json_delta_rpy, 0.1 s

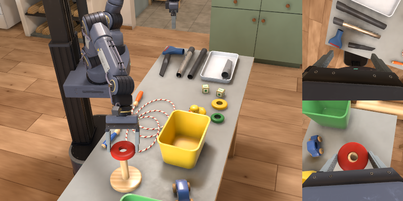R 286 -793 924, 2 -53 -85, -100 -4 0, 88. L 433 107 1009, 0 0 -100, 0 -100 0, 110. Base. Camera 509 -1664 1778, -10 80 -59, 99 9 -5

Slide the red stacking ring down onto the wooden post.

{"right": {"position": {"x": -1.3, "y": -0.6, "z": -5.0}, "grip": 0.72}}
